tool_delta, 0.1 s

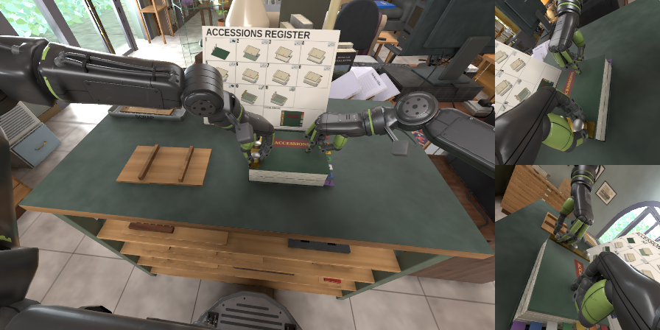R 171 372 380, -34 93 12, -88 -36 31, 0, tips 21 44 80, 17 51 126, 6 44 75, -10 40 66, -20 34 61. L 23 359 344, -1 100 -1, -85 -1 -53, 15, tips 16 -31 124, 24 -59 125, 6 -62 125, -10 -42 56, -22 -42 51. Base. Head 7 49. Camera 440, 0 75 66, 100 0 0

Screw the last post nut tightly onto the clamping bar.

R501495509502501500500t500500500i500496499m500499499r500500500l500500500 L499499501501500536486t499482494i499507497m500509496r500500500l501500500 B500500500
